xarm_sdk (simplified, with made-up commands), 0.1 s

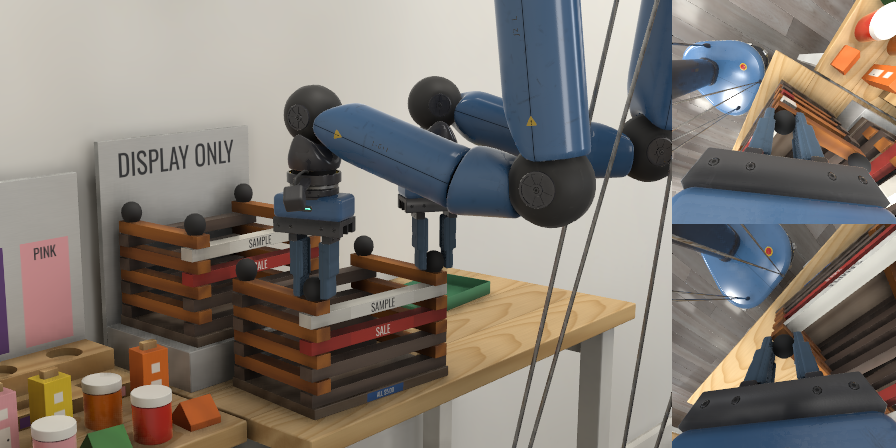R 309 43 976, -1 0 -100, 59 81 0, 28. L 331 268 975, 0 0 -100, 95 30 0, 28. Base. Camera -595 1233 1323, 66 -72 -19, -74 -68 -1
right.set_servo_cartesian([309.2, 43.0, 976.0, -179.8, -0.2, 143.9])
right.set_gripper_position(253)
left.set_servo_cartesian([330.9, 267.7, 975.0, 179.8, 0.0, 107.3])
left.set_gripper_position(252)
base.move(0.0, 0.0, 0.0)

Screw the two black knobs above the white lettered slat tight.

right.set_servo_cartesian([309.3, 43.0, 975.7, -179.8, -0.2, 114.4])
right.set_gripper_position(0)
left.set_servo_cartesian([331.0, 267.8, 973.7, 179.8, 0.0, 77.8])
left.set_gripper_position(0)
